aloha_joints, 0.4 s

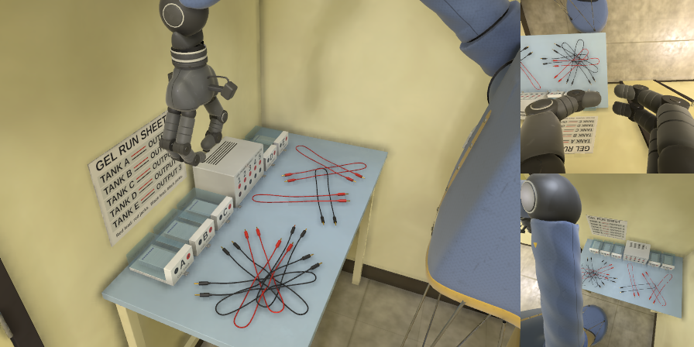R joints 131 -7 -102 92 -71 40 101, 596 301 597, 0 0 -100, 0 100 0, 18, tips 0 -21 159, 15 19 160, -15 19 160. Torso joints 907. Base. Camera 136 843 1016, 43 -71 -55, -86 -51 -2
[2.285, -0.125, -1.778, 1.598, -1.235, 0.697, 1.769, 0.12, 0.000, -0.021, 0.159, 0.015, 0.019, 0.160, -0.015, 0.019, 0.160, 0.907, 0.000, 0.000, 0.000]

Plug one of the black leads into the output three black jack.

[2.278, -0.098, -1.787, 1.612, -1.232, 0.682, 1.754, 0.11, 0.000, -0.022, 0.159, 0.015, 0.019, 0.161, -0.015, 0.019, 0.161, 0.907, 0.000, 0.000, 0.000]
